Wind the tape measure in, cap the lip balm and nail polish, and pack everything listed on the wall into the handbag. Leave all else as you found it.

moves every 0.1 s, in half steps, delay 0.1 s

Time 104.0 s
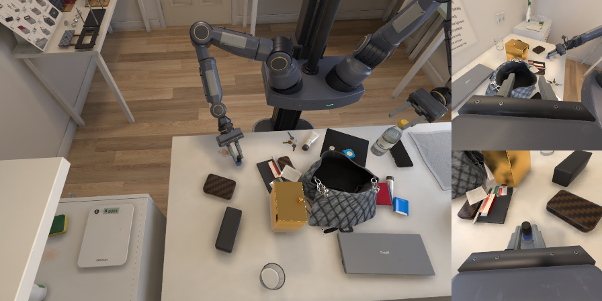C558 R512742392538559429412501453021e473658493 L646675392416542466462499593050e671596463

R502500501505500503500
R502496501509500505500
R503494499515500506500
R503494499516500507500
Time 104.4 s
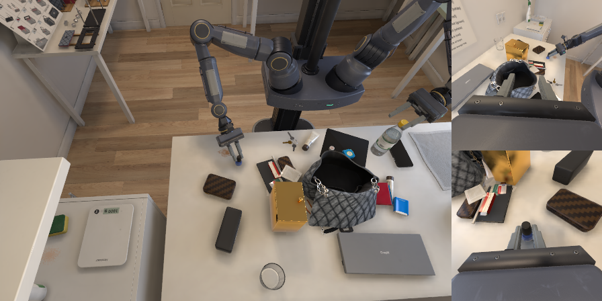C558 R512741392536564433411502454021e474651488 L646675391416542466462499593050e672597463

R502498501510500506500
hold
hold
hold
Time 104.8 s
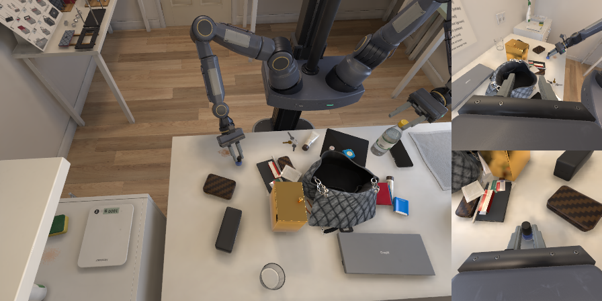C558 R512741392535568436411502454021e476647484 L646675391416542466462499593050e672596463

hold
hold
hold
R501500503
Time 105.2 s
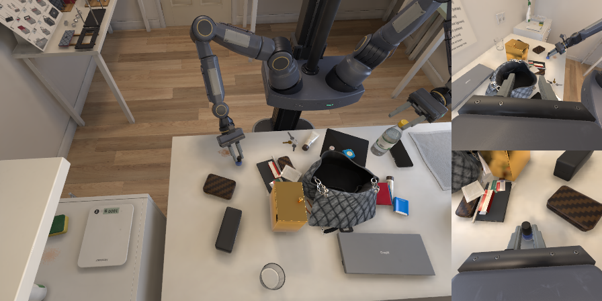C558 R512741392535568436411502454021e476647484 L646675391416542466462499593050e672596463

R501502503
hold
hold
R499498502
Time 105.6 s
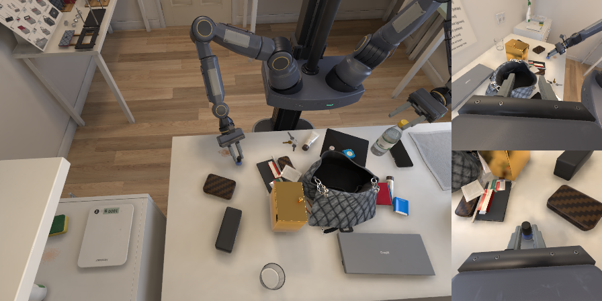C558 R512742392535568436411502454021e475647484 L646675391416542466462499593050e672596463

R500498504
hold
hold
R502500501
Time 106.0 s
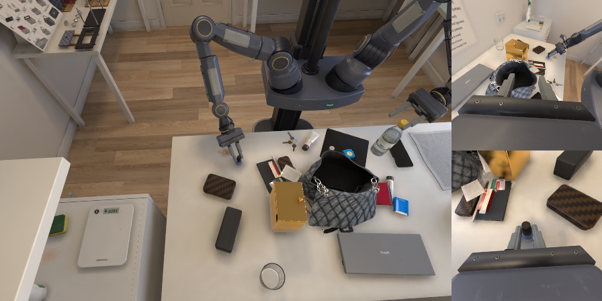C558 R512742393535568436411501454021e475647484 L646675391416542466462499593050e672596463

R502500501498500499500
R502502501495500497500
R501500503491500495500
R501500503489500496500
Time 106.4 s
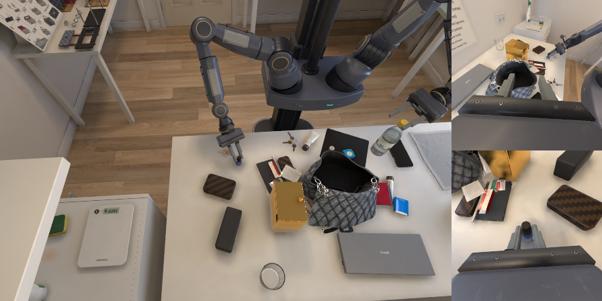C558 R512742393536566434411502454021e474651487 L646675391416542466462499593050e672596463

R499500502489500496500
R500500500491500495500
R502500501493500496500
hold
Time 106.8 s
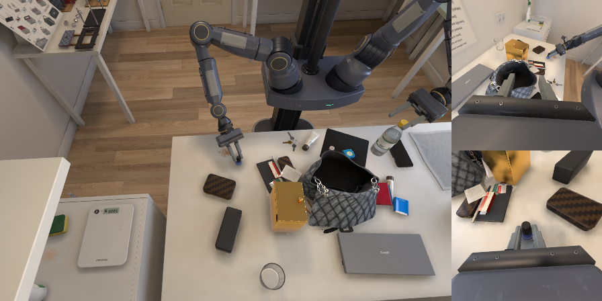C558 R512743392538560430412502453021e473658492 L646675391416542466462499593050e671596463

hold
hold
R501500503500500500519
hold
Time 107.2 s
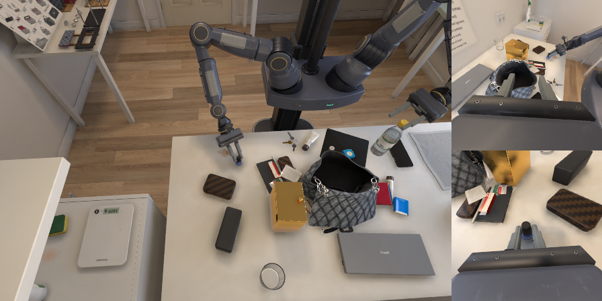C558 R512743393538559429411501454021e473659493 L646675391416542466462499593050e671596463

hold
hold
hold
R502498501
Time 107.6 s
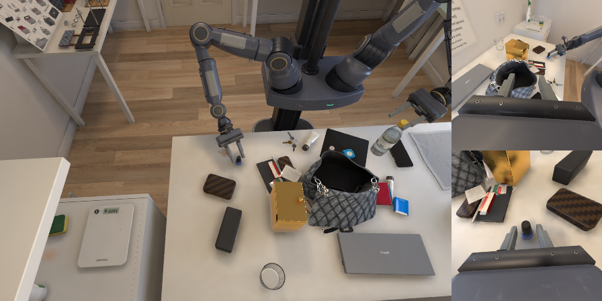C558 R512743393538559429411501454040e472659493 L646675391416542466462499593050e671597463

R502498501502494504500
R503498502505482508500
R504498500510466515500e515440432
R504498500513450522500
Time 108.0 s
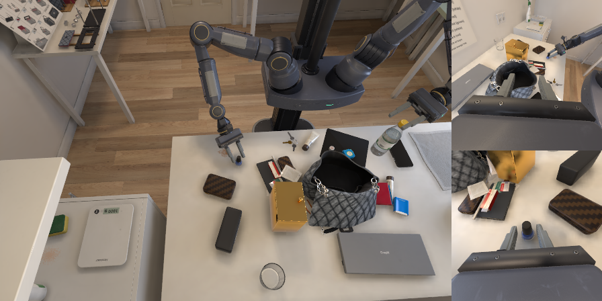C558 R512743393543564437418499442040e474652486 L646675391416542466462499593050e672596463

R503496499516438528500
R501496503518430532500
R500496504518428532500
R498496503520426533500
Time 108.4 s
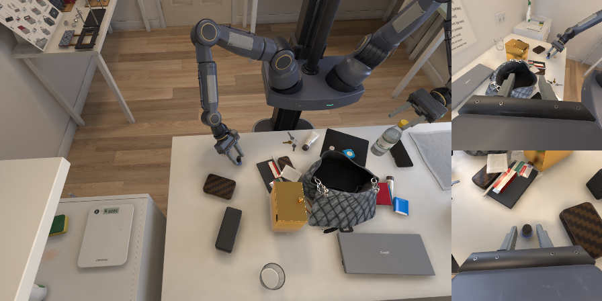C558 R512743393551580469456494411040e481640466 L646675391416542466462499593050e672596463

R498498503517432538500
R498500503515438546500
R498502503509450555500
R501500503503462558500
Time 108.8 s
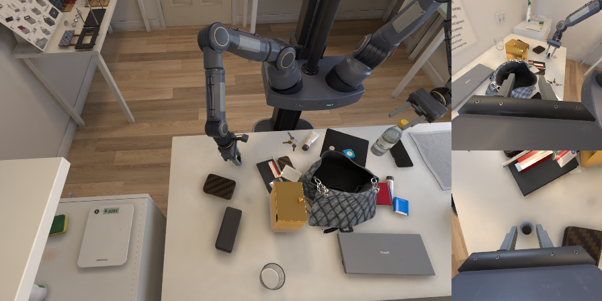C558 R511743393529596499500499400040e492632450 L646675391416542466462499593050e672596463

R502498501497472552500
R502498501496480537500
R500498500498488522460
R499498502499496509500
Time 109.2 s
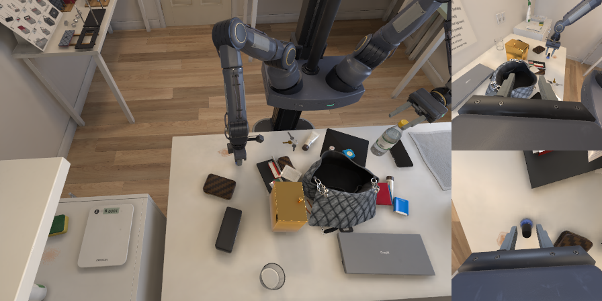C558 R511743393501600500516500401040e503624443 L646675391416542466462499593050e672596463

hold
hold
hold
hold
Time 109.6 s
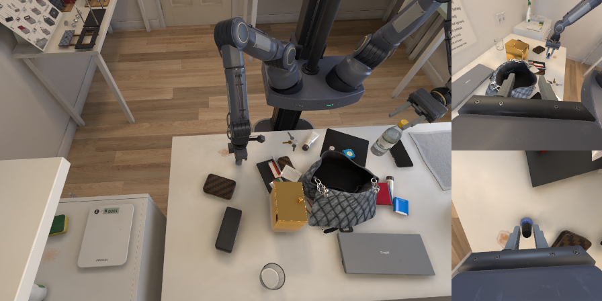C558 R511743393500600500516500401022e503624443 L646675391416542466462499593050e672596463

hold
hold
R502502501500504500500
R502504501500512500500
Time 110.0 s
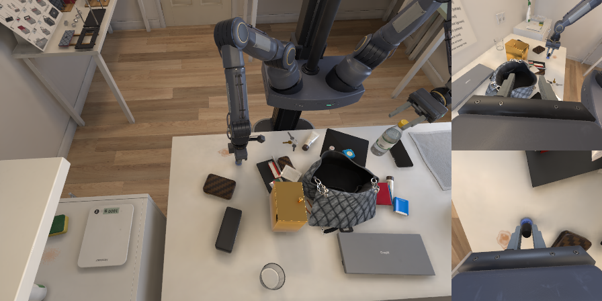C558 R511743393500600500515500401021e503624442 L646675391416542466462499593050e672596463

R502506501500528500500
R502506501500548500500
R502508501500570500500
R502508501500592500500
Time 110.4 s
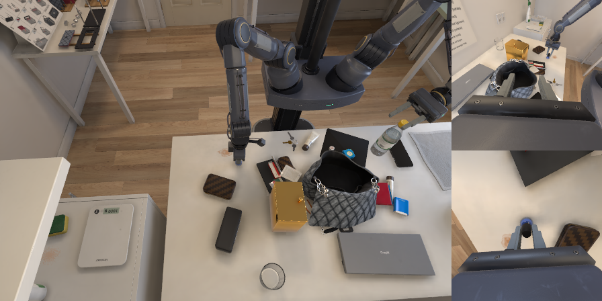C558 R511743393500600500483500401021e505623441 L646675391416542466462499593050e671596463

R502508501500604500500
R502508501500608500500
R502508501498608499500
R502508501498608499500
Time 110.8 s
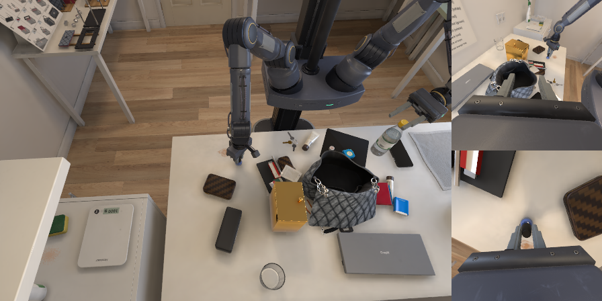C558 R511743393500600500420500439021e511620438 L646675391416542466462499593050e671596463

R500508500500610500500
R500508500500608500500
R500508500500610500500
R500508500500608500500
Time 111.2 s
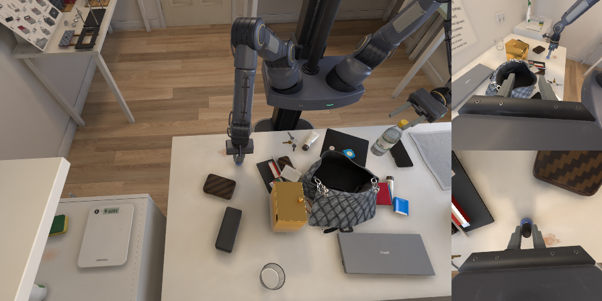C558 R512743393500600500401500513021e518619435 L646675391416542466462499593050e671596463

R498508499500608500500
R498508499499608502500
R497508501499608502500
R497508501500610500500e526502483
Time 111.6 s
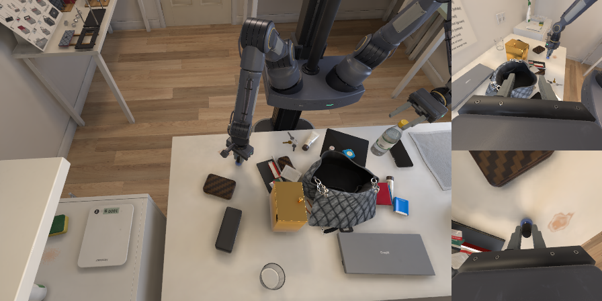C558 R512743393500600500438500578021e525618431 L646675391416542466462499593050e672596463

R496508502500610500500
R496508502499608502500
R496508502499610502500
R498508503500610500500
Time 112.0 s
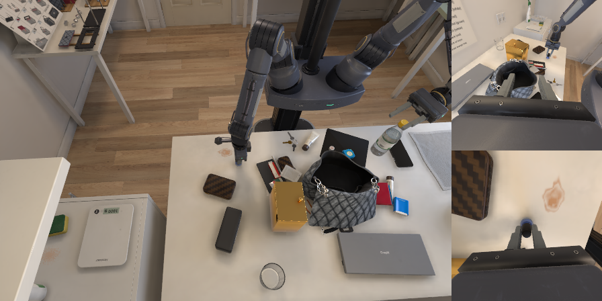C558 R512743393500600500511500599021e531618428 L646675391416542466462499593050e672596463

R498508503500610500500
R497508505500608500500
R499508506500608500500
R499508506500610500500
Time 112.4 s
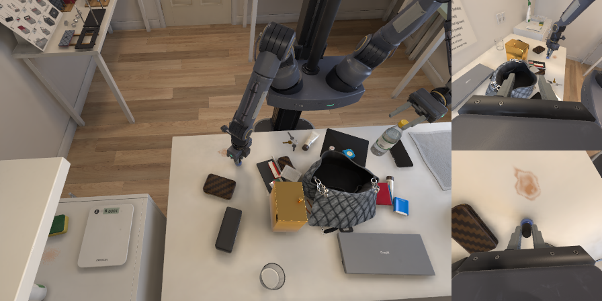C558 R511744392500600499578500563021e539619424 L646675391416542466462499593050e672596463

R500508504502610501500
R500508504503610499500
R501508505501610498500
R501508505500606500500
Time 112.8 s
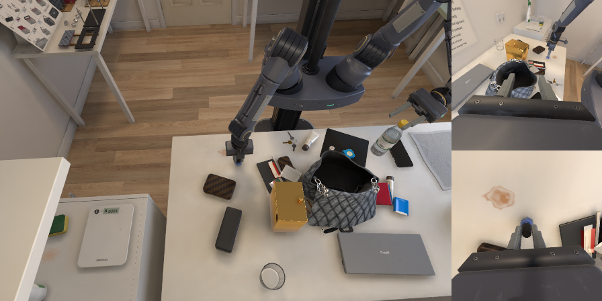C558 R511744392500600500600500490021e547621420 L646675391416542466462499593050e672596463

R501508505500602500500
R501508505501592498500
R501508505501576498500
R501506505502550501500e530522485
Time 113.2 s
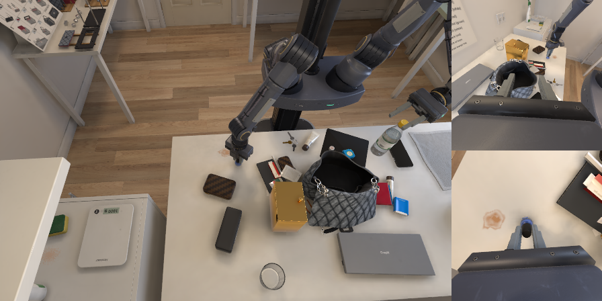C558 R511744392500600499574499432021e555625417 L646675391416542466462499593050e672596463

R502506504502530501500e527522486
R502506504500514500500
hold
hold
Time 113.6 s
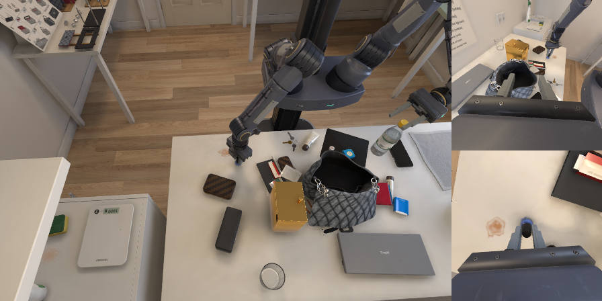C558 R511744393499600499564500423021e558627416 L646675391416542466462499593050e672596463

R504480505501498498500e525502501
R510452503503490499500e539488512
R522438502503466499500e537468527
R537442504504438500500
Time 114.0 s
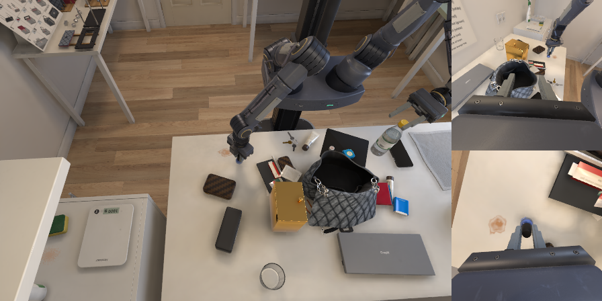C558 R513736393500600501571501430021e564624419 L646675391416542466462499593050e672596463

R551440505506414501500
R558438504508402502500
R561440504510398503500
R561444504509396505500e519452562
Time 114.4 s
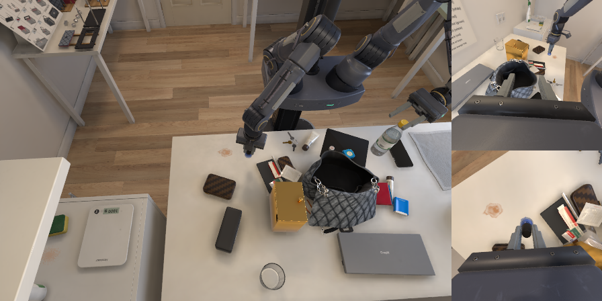C558 R525724393496600505599504491021e570613430 L646675391416542466462499593050e672596463

R562446502506396506500e509452566
R562448502505396508500e508454568
R562450505504396509500
R562452505502396508500
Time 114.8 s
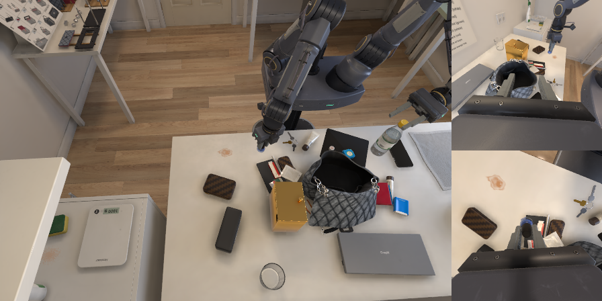C558 R538713393487599502577509563021e572603445 L646675391416542466462499593050e672596463

R561456504500398507500
R562456502498394508500
R562460502498394508500
R561462504496396507500
